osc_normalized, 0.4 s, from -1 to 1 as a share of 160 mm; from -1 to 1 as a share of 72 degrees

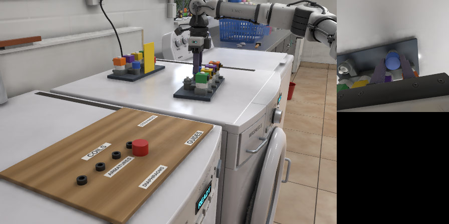R 761 -332 61, 0 -1 -100, 15 -99 1, 33. Base. Camera 342 712 317, 43 -83 -36, -89 -46 0

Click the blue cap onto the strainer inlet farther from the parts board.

[0.000, 0.005, -0.063, 0.000, 0.000, 0.000, 0.62, 0.000, 0.000, 0.000]
